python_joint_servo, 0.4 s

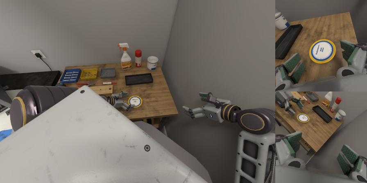R joints 10 18 -21 131 47 -88 147, 464 -17 253, 31 67 -68, 95 -28 15, 112. L joints -45 -2 28 132 61 -55 121, 351 343 59, 74 -31 -60, -39 -92 -1, 112. Torso joints 422. Camera 81 47 699, 47 38 -80, 62 -78 0
right.servo_j([0.174, 0.307, -0.362, 2.291, 0.822, -1.534, 2.569])
right.gripper.move(0.112)
left.servo_j([-0.790, -0.041, 0.481, 2.313, 1.059, -0.957, 2.109])
left.gripper.move(0.112)
torso.move(0.422)

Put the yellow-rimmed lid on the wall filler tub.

left.servo_j([-0.782, -0.042, 0.473, 2.302, 1.051, -0.953, 2.107])
